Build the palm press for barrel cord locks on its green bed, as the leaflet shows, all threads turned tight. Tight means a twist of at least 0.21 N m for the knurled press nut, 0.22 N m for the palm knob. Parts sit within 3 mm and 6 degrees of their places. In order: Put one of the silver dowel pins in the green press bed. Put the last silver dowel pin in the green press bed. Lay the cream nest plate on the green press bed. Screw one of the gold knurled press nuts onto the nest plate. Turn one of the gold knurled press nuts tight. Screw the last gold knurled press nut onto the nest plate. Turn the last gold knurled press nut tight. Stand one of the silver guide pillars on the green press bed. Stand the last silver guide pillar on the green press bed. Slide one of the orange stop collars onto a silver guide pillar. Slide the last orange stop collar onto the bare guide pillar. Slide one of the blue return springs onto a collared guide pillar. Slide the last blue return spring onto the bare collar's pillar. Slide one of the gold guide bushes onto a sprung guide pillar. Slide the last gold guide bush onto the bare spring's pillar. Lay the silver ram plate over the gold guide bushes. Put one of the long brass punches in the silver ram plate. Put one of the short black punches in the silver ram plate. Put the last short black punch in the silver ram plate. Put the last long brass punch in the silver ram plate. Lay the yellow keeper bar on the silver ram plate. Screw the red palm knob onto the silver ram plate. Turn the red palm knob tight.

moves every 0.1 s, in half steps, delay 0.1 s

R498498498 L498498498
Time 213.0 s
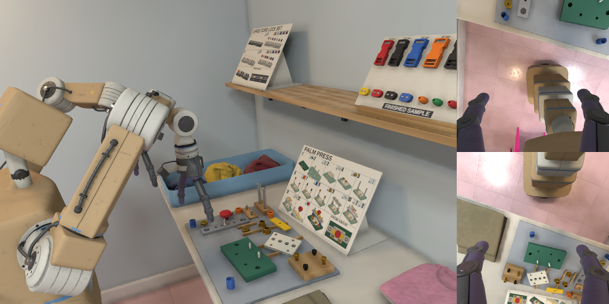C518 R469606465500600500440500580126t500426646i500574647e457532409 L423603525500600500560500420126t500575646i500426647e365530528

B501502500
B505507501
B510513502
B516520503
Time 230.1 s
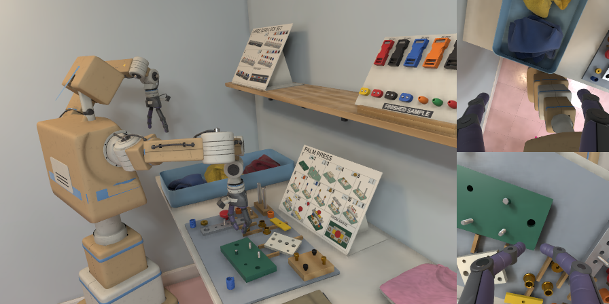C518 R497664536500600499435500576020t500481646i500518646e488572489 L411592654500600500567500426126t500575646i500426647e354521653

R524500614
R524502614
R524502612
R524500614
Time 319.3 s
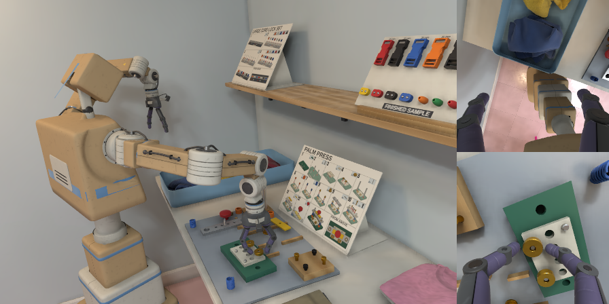C518 R510669506500600500401500488037t500473646i500526646e478579470 L410592653500600500567500426126t500575646i500426647e355521655

R498496500500388500500
R496496500500388498500
R496496500500388498500e502494502 Le506504497
R498496500500386500500
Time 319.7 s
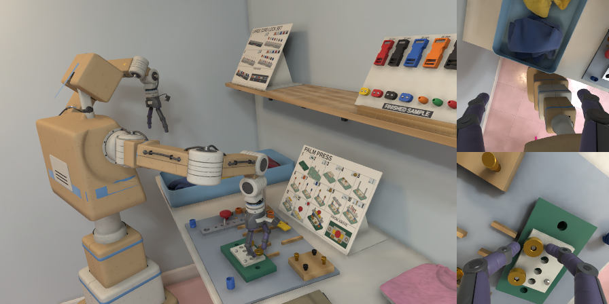C518 R510669506500600500440500420037t500473646i500526646e478579470 L410592653500600500567500426126t500575646i500426647e355521655

R500496500500388500500
R496498499500394500500
R496496500500434500500
R498496500500474500500
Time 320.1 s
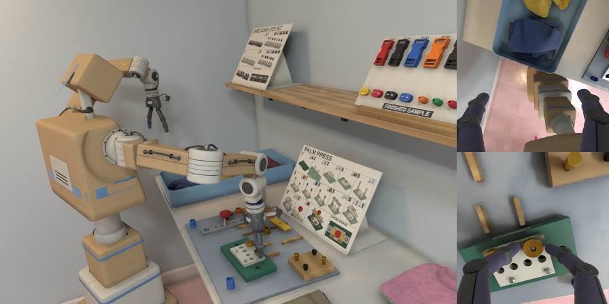C518 R510669506500600500517500401037t500473646i500526646e478578470 L410592654500600500567500426126t500575646i500426647e355521655

hold
hold
Rt500505500i500496500
R496498500500502500500
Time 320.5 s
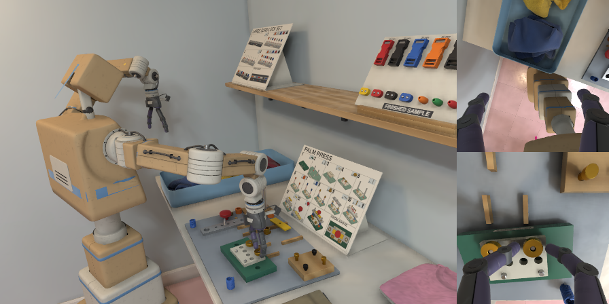C518 R510669506500600500528500404036t500473646i500526646e478578470 L410592653500600500567500426126t500575646i500426647e355521655

R496498500500506500500t500505500
R496498500500514500500t500505500i500496500
R496496500500548500500t500505500i500496500
R496496500500586500500t500501500i500499500
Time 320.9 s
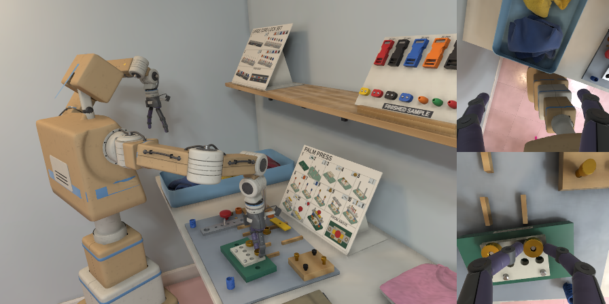C518 R510670506500600500520500402027t500479646i500522646e478578470 L410592653500600500567500426126t500575646i500426647e355521655

R498496500500606498500t500513495i500481493
R498498500500610498500t500525487i500464481
R498496500500610500500t500533481i500455471
R498496500500610500500i500456472
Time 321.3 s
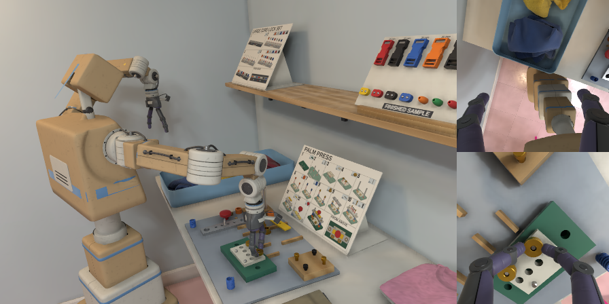C518 R510670506500600500448500415021t500482645i500519645e478579470 L410592653500600500567500426126t500575646i500426647e355521655

R496496500500608500500t500532482i500456472
R496494499500610500500t500531483
R496494499500610500500
R496496500500608500500e504496503
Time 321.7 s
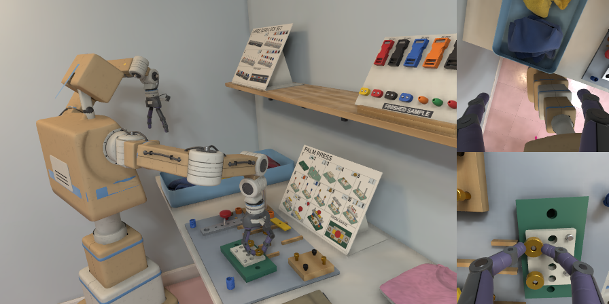C518 R510670506500600500403500476021t500482645i500519645e478579470 L410592653500600500567500426126t500575646i500426647e355521655

R494494501500610500500
R494494501500610500500
R494496501500608500500
R494496501500608500500
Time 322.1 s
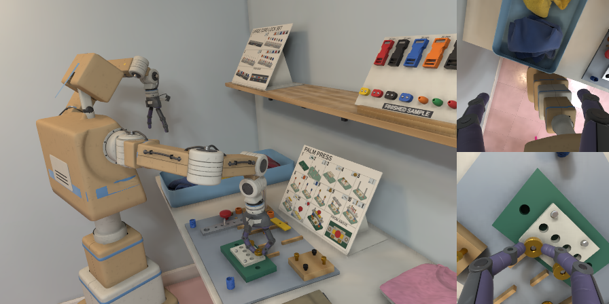C518 R510670506500600500415500552021t500482645i500519645e478579470 L410592653500600500567500426126t500575646i500426647e355521656

R494494501500610500500
R494494503500604500500
R494496503500584500500
R494496503500558500500
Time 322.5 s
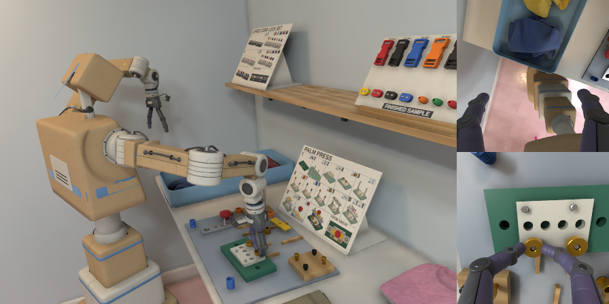C518 R510670506500600500466500594021t500482645i500519645e478579470 L410592653500600500567500426126t500575646i500426647e354521656

R496494502500544502500
R496494502500542502500
R496496502500540500500
R494494503500540498500
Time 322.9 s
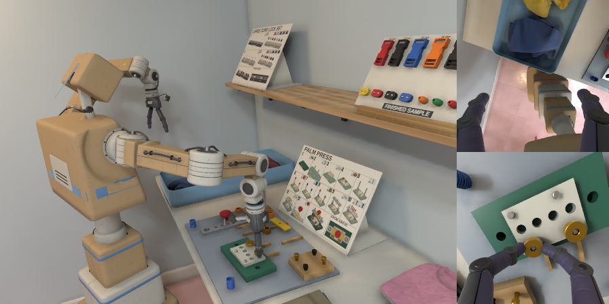C518 R510670506499600499503501600021t500482645i500519645e478579470 L410592653500600500567500426126t500575646i500426647e355521656

R496494502502542500500
R496494502502542500500
R496494502500540500500
R497494504500540500500
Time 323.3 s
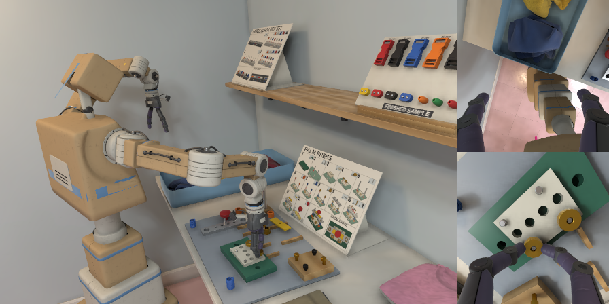C518 R510670506500600500536500593021t500482645i500519645e478579470 L410592653500600500567500426126t500575646i500426647e355521656

R497494504500540500500
R496494502500542500500
R496494502500542500500
R497494504502540500500
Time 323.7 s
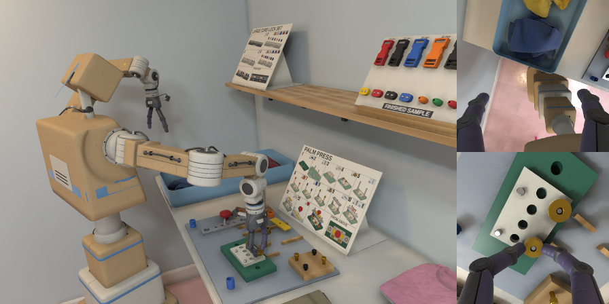C518 R510670506500600499562501578021t500482645i500519645e478580470 L410592653500600500567500426126t500575646i500426647e355521656

R497494504502540500500
R496494502500540500500
R496494502500540500500
R497494504500542500500
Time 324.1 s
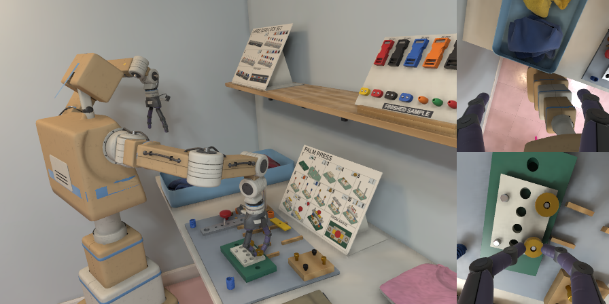C518 R510670506500600500582501557021t500482645i500519645e478580470 L410592653500600500567500426126t500575646i500426647e355521656

R497494504500542500500e504496501
R498494502502542500500
R498494502502540498500
R498494502500542498500
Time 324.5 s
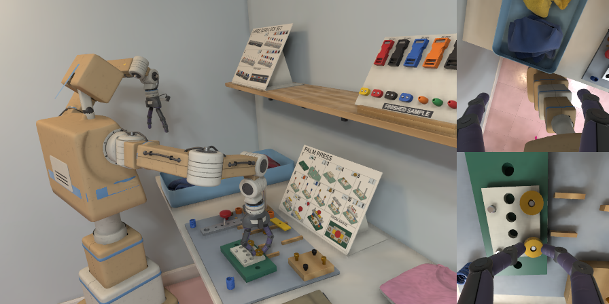C518 R510670506500600500595500530021t500482645i500519645e478579470 L410592653500600500567500426126t500575646i500426647e355521655

R498494502500542500500
R498494502500542500500
R498494502500542500500
R498494502500540500500
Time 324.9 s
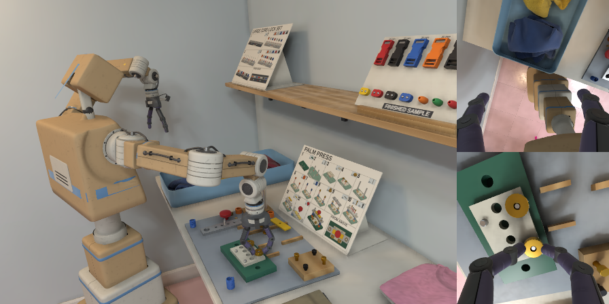C518 R510670506500600500600500505021t500482645i500519645e478579470 L410592653500600500567500426126t500575646i500426647e355521655

R498494502500530500500
R498496500500492500500
hold
hold
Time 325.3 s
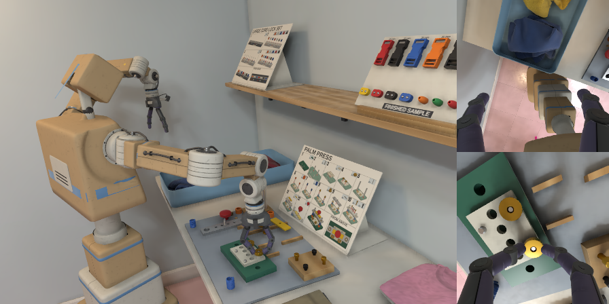C518 R510670506499600500600501490021t500482645i500519645e478580470 L410592653500600500567500426126t500575646i500426647e355521655

hold
hold
R498496500500506500500
R498496500500512500500
R498496500500516498500
